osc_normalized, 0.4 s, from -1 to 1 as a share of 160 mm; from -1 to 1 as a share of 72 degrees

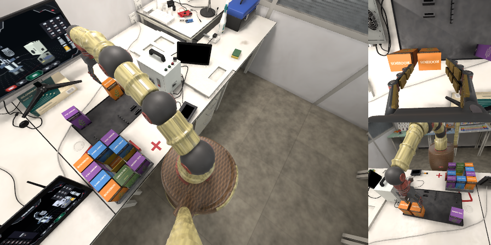R 830 -191 220, -1 0 -100, 10 99 0, 91. Base. Camera 17 134 955, 23 -38 -90, -85 -53 1

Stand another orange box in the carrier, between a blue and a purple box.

[0.003, 0.001, -0.031, 0.000, 0.000, 0.000, -0.37, 0.000, 0.000, 0.000]
